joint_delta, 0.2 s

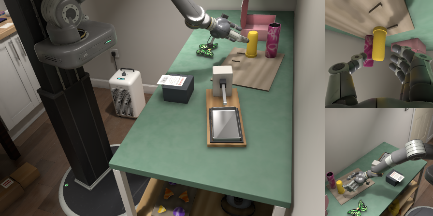R joints -80 61 -33 99 -1 -39 -43, 518 632 131, 52 67 -53, -80 60 -2, 66, tips 0 -46 176, 30 44 178, 0 44 178, -30 43 178. Torso joints 888. Base. Camera 1007 -662 750, -50 62 -60, 82 56 -10

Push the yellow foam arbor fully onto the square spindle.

R485534491486573479494501t500499500i500500500m500500500r500500500 B500500500
